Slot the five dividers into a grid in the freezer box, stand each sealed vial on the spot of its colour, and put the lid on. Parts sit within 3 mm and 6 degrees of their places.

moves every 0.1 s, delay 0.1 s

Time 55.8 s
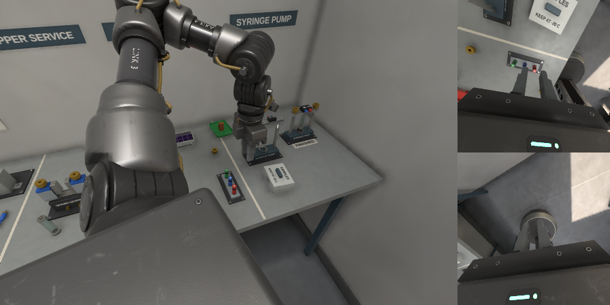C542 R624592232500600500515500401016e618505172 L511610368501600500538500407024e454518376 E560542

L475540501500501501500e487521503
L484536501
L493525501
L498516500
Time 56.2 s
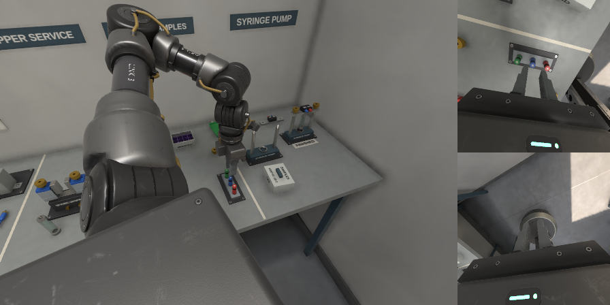C542 R624591232500600500515500401016e618505172 L500626369500600500535500406024e447529378 E560542

hold
L500502499
hold
hold
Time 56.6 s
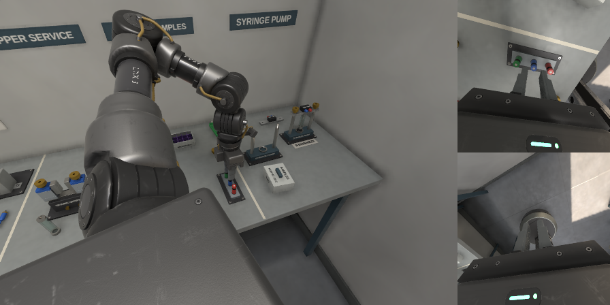C542 R624591232500600500515500401016e618505172 L499630369500600500535500406024e448531378 E560542

hold
L502506501
L503512502
L502515501
L501513500
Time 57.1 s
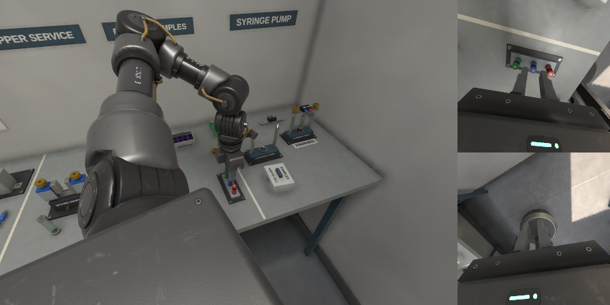C542 R624591232500600500515500401016e618505172 L500633369500600500535500406024e450531379 E560542

L499508500
hold
hold
hold
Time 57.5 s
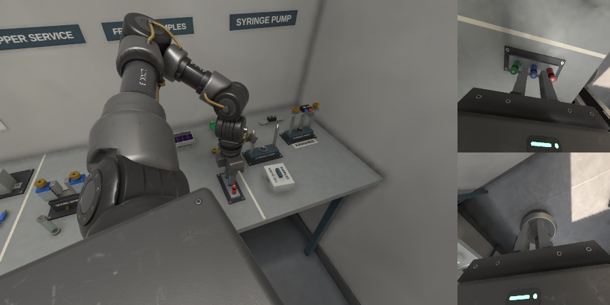C542 R624591232500600500515500401016e618505172 L500637369500600500535500406024e451533380 E560542

L500500500500500500485
hold
hold
hold
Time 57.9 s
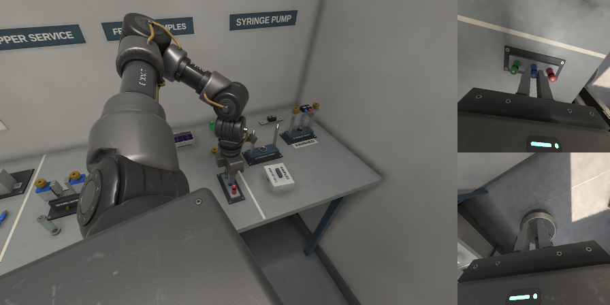C542 R624591232500600500515500401016e618505172 L500636369500600500535500406013e451533380 E560542

L500498499
L500489499
L500478501
L496465507
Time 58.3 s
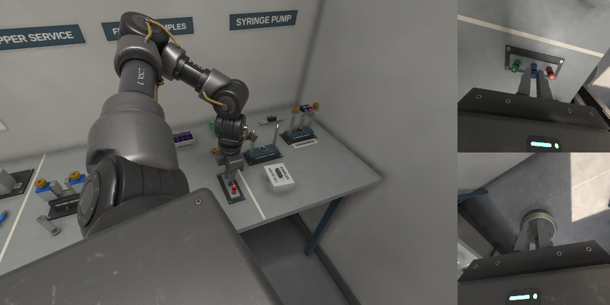C542 R624591232500600500515500401016e618505172 L500634369500600500535500406013e450532379 E560542

L490457516
L480464529e469490487
L473476540e473484486
L469488547e480476485
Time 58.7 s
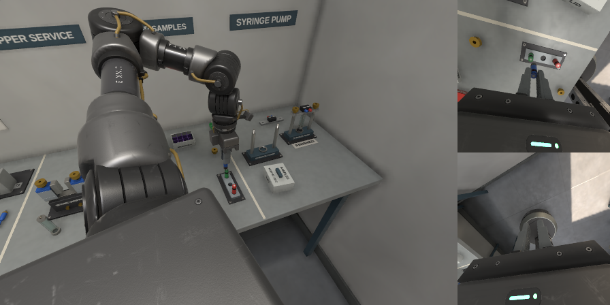C542 R624591232500600500515500401016e618505172 L495619378500600500535500406013e439529376 E560542

L467495550e489478488
L466499551e492487492
L467499550
L467500550
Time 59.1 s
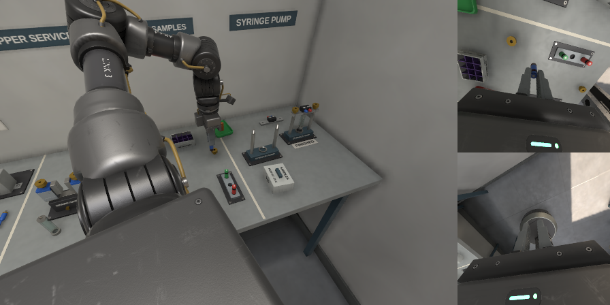C542 R624592232500600500515500401016e618505172 L481617398500600499535499406013e433522371 E560542

L467501550
L467501549
L467501549
L468503549
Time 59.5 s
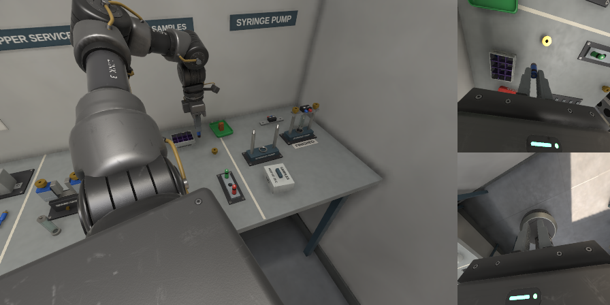C542 R624592232500600500515500401016e618505172 L467617419500600499535499406013e434523371 E560542

L469507548
L473516543
L478523533
L487523519
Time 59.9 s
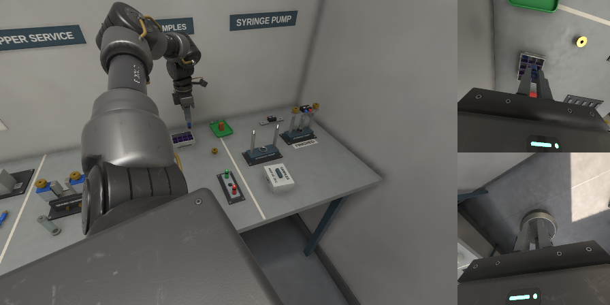C542 R624592232500600500515500401016e618505172 L455621437500600499535499406013e444528377 E560542

L495517508
L499510501
L500504499
hold
